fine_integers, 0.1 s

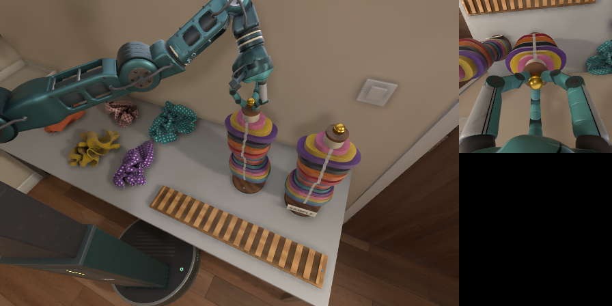R 220 -587 1256, -1 1 -100, 85 53 -1, 24, tips 0 -19 152, 18 10 152, -18 10 152. Base. Camera -260 -562 1692, 57 6 -82, 2 -100 -6
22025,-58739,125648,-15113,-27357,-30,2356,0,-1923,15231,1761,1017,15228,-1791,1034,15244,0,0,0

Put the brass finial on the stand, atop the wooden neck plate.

21924,-58801,125504,-15062,-27365,-59,2545,0,-2123,15231,1861,1117,15228,-1891,1134,15244,-15,0,1
